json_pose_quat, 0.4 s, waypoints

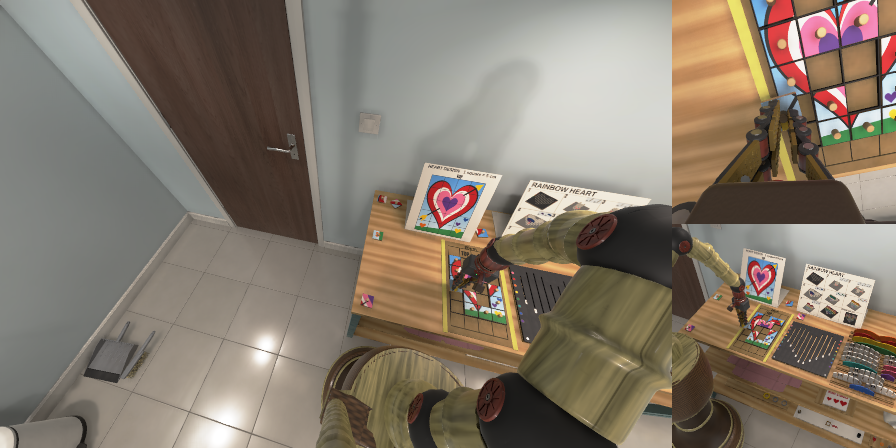R 486 -117 62, 0 1 -100, -8 -100 -1, 9. Base. Camera 43 216 905, 52 21 -83, 36 -93 0
{"arm": {"position": [0.486, -0.117, 0.062], "rotation": [0.005, -0.999, 0.042, 0.001], "gripper": 0.009}, "base": [0.000, 0.000, 0.000]}

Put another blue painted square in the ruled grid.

{"arm": {"position": [0.472, -0.139, 0.040], "rotation": [0.000, -0.999, 0.045, 0.003], "gripper": 0.000}}
